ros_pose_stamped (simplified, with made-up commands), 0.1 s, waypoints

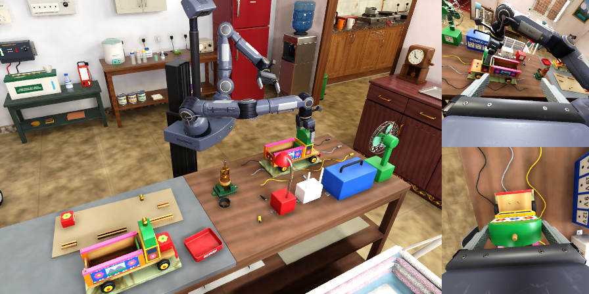R 642 68 172, 10 14 -99, 80 -61 -1, 108. L 369 193 357, 54 -74 -40, -68 -66 31, 110. Base. Camera 923 -1414 995, -41 74 -53, 88 48 0
right_pose: {position: {x: 0.6423, y: 0.0677, z: 0.1723}, orientation: {x: -0.893, y: -0.442, z: -0.076, w: 0.041}}
right_gripper: {position: 0.1076}
left_pose: {position: {x: 0.3690, y: 0.1932, z: 0.3573}, orientation: {x: 0.800, y: -0.244, z: 0.439, w: 0.329}}
left_gripper: {position: 0.1100}
base: {forward: 0.0000, left: 0.0000, turn_left: 0.000}

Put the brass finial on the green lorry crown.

right_pose: {position: {x: 0.6406, y: 0.0649, z: 0.2072}, orientation: {x: -0.891, y: -0.446, z: -0.078, w: 0.035}}
left_pose: {position: {x: 0.3687, y: 0.1923, z: 0.3576}, orientation: {x: 0.800, y: -0.244, z: 0.439, w: 0.329}}
